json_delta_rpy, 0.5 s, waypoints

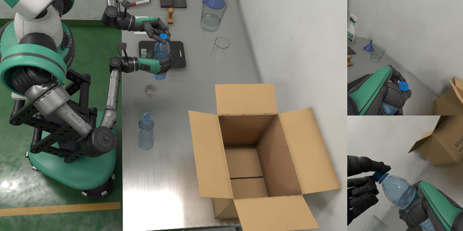R 490 19 171, 70 72 -7, 72 -69 5, 15, tips 15 28 121, 22 61 122, 4 56 120, -12 66 122, -27 77 108. L 474 -15 272, 66 -63 -41, -69 -72 1, 2, tips 19 -36 122, 17 -57 122, 6 -49 65, -10 -41 57, -22 -42 51. Camera 341 -859 1126, 13 51 -85, 99 -9 10

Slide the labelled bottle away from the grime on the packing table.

{"right": {"position": {"x": -16.2, "y": 6.9, "z": -1.3}, "rotation": {"roll": 0.3, "pitch": 0.5, "yaw": 31.4}, "grip": 0.00, "thumb": {"thumb_x": 7.0, "thumb_y": 44.0, "thumb_z": -22.0}, "index": {"index_x": -1.2, "index_y": -18.6, "index_z": -5.7}, "middle": {"middle_x": 0.0, "middle_y": 0.7, "middle_z": -0.2}, "ring": {"ring_x": 0.0, "ring_y": -1.0, "ring_z": -0.1}, "little": {"little_x": 0.0, "little_y": -5.3, "little_z": 0.2}}, "left": {"position": {"x": -5.2, "y": -2.1, "z": 2.4}, "rotation": {"roll": 0.2, "pitch": -0.1, "yaw": -22.8}, "grip": 0.00, "thumb": {"thumb_x": 5.6, "thumb_y": -47.5, "thumb_z": -34.9}, "index": {"index_x": 11.4, "index_y": 46.2, "index_z": -36.7}, "middle": {"middle_x": 0.1, "middle_y": 2.7, "middle_z": 0.5}, "ring": {"ring_x": -1.0, "ring_y": -1.0, "ring_z": -1.0}, "little": {"little_x": 0.3, "little_y": -0.1, "little_z": -0.5}}}
